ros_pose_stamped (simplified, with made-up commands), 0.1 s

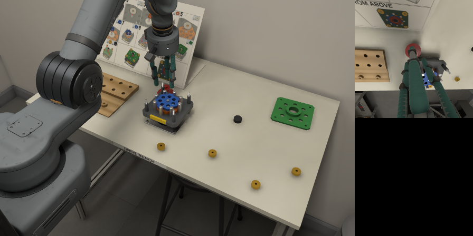R 639 33 85, 6 2 -100, 73 -69 3, 48. Base. Camera -147 -461 781, 63 36 -69, 49 -87 0
pose: {position: {x: 0.6393, y: 0.0331, z: 0.0848}, orientation: {x: 0.918, y: 0.395, z: 0.034, w: 0.002}}
gripper: {position: 0.0478}
base: {forward: 0.0000, left: 0.0000, turn_left: 0.000}

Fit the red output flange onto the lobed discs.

pose: {position: {x: 0.6425, y: 0.0348, z: 0.0638}, orientation: {x: 0.904, y: 0.427, z: 0.006, w: 0.001}}
